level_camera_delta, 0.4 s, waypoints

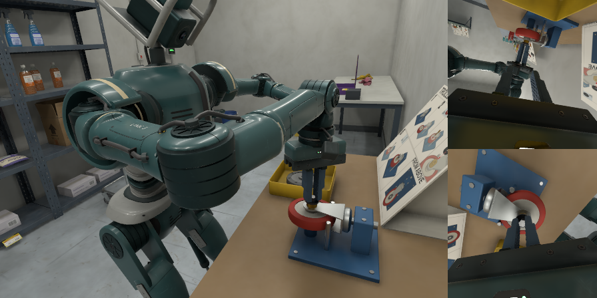R 168 307 502, 0 100 0, -98 0 -20, 12. L 228 253 711, -31 23 -92, 95 3 -31, 34. Base. Camera 419, -3 35 93, 100 7 0

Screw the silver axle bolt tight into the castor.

R500500500500610500488 L500500500500501499500 B500500500
